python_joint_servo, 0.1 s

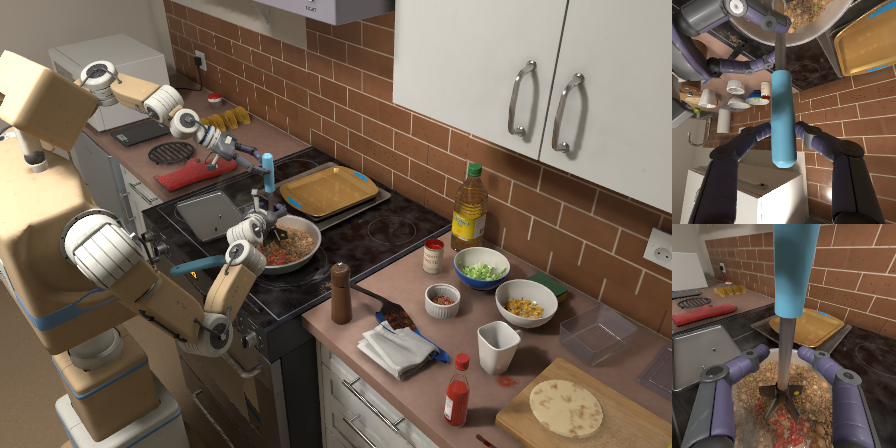R joints 23 9 -24 101 -28 -34 119, 543 -29 1092, 74 62 -25, 64 -77 0, 32, tips 0 -25 146, 0 24 147. L joints 112 14 -104 95 -40 -19 43, 548 -23 1214, 65 -51 -57, 61 79 0, 22, tips 0 19 145, 0 -20 146. Torso joints 611. Base. Camera -212 -1190 1946, 54 63 -56, 75 -66 -3
right.servo_j([0.396, 0.152, -0.418, 1.760, -0.489, -0.592, 2.072])
right.gripper.move(0.032)
right.move_thumb(0.000, -0.025, 0.146)
right.move_index(0.000, 0.024, 0.147)
left.servo_j([1.950, 0.242, -1.814, 1.656, -0.689, -0.336, 0.743])
left.gripper.move(0.022)
left.move_thumb(0.000, 0.019, 0.145)
left.move_index(0.000, -0.020, 0.146)
torso.move(0.611)
base.move(0.000, 0.000, 0.000)

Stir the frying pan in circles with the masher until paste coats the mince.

left.gripper.move(0.007)
left.move_thumb(0.000, -0.012, 0.128)
left.move_index(0.000, 0.024, 0.120)
